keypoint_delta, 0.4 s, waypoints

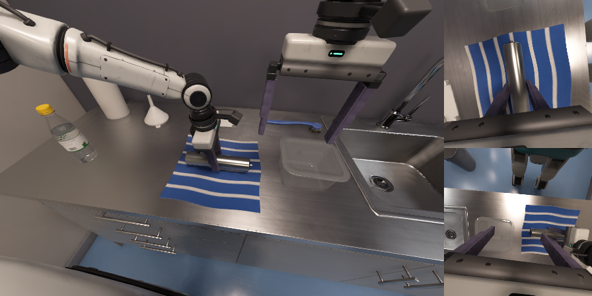R 156 206 256, 0 100 0, -98 0 21, 128. L -17 402 343, 15 98 8, -15 11 -98, 47. Base. Camera 1350, 0 71 71, 100 0 0

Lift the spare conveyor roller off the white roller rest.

R500500500 L500506500502498518497501483 B500500500
